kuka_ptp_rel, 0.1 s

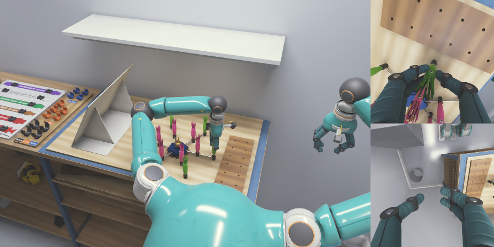R joints 166 93 -86 111 128 -113 -30, 359 -272 327, 16 1 -99, 0 100 1, 31, tips 0 -25 145, 12 24 147, -12 23 147. L joints 115 64 -64 112 -84 98 -82, 483 138 98, 11 3 -99, -91 -40 -11, 9, tips 0 13 144, 12 -14 146, -12 -13 146. Torso joints 377. Base. Camera -486 -124 975, 74 30 -60, 38 -92 0

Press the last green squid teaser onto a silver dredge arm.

R: GRIP(30.9)
L: PTP_REL {A1 -0.28, A2 -0.01, A3 -0.10, A4 0.14, A5 -0.28, A6 -0.22, A7 0.04}
L: GRIP(0.0)
